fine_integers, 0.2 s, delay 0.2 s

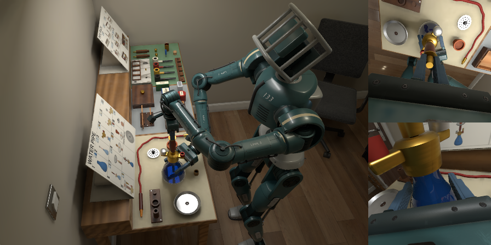R 507 32 94, 86 49 -17, 49 -87 1, 76. L 499 26 300, 0 0 -100, 3 -100 0, 15. Base. Camera 563 926 1291, -9 -70 -71, -99 13 0
50694,3153,9359,-21116,-5654,-17768,7614,49874,2628,30006,-31364,-492,45,1492,0,0,0

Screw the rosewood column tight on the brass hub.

50670,3135,8584,-21289,-5706,-17562,6780,49986,2633,29906,-30412,7875,209,4491,3,1,0
